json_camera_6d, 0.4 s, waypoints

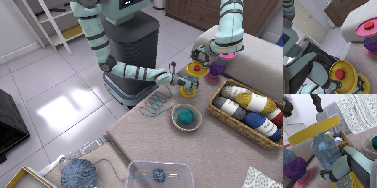R 302 -79 769, 79 -25 56, 56 68 -48, 28, tips 16 18 103, 18 58 104, 4 59 105. L 276 -151 643, 5 58 81, 32 76 -57, 52, tips 13 -7 105, 18 -72 105, 3 -72 105. Camera 677, -4 -59 -81
{"right": {"position": [0.302, -0.079, 0.769], "rotation": [0.262, -0.691, -0.674, 0.556, 0.679, -0.480], "gripper": 0.028, "thumb": [0.016, 0.018, 0.103], "index": [0.018, 0.058, 0.104], "middle": [0.004, 0.059, 0.105]}, "left": {"position": [0.276, -0.151, 0.643], "rotation": [0.946, -0.286, 0.150, 0.319, 0.760, -0.565], "gripper": 0.052, "thumb": [0.013, -0.007, 0.105], "index": [0.018, -0.072, 0.105], "middle": [0.003, -0.072, 0.105]}}

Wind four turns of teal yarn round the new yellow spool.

{"right": {"position": [0.303, -0.079, 0.770], "rotation": [0.263, -0.690, -0.675, 0.557, 0.680, -0.478], "gripper": 0.013, "thumb": [0.017, 0.034, 0.100], "index": [0.017, 0.047, 0.102], "middle": [0.004, 0.053, 0.103]}, "left": {"position": [0.275, -0.151, 0.641], "rotation": [0.434, -0.743, 0.510, 0.900, 0.331, -0.284], "gripper": 0.052, "thumb": [0.013, -0.007, 0.105], "index": [0.018, -0.072, 0.105], "middle": [0.003, -0.072, 0.105]}}
